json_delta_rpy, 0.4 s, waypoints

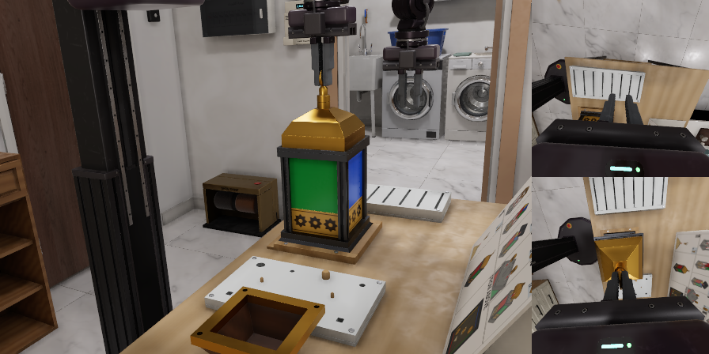R 433 18 288, 0 0 -100, 100 0 0, 6. L 534 278 207, 0 0 -100, 100 0 0, 18. Base. Camera 758 -798 376, -47 83 -29, 88 47 -6

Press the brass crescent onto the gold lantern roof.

{"right": {"position": {"x": -0.2, "y": 0.1, "z": -0.6}, "grip": 0.26}, "left": {"position": {"x": -0.1, "y": 0.1, "z": -0.3}}, "base": {"forward": -0.1, "left": 0.0, "turn_left": 0.0}}
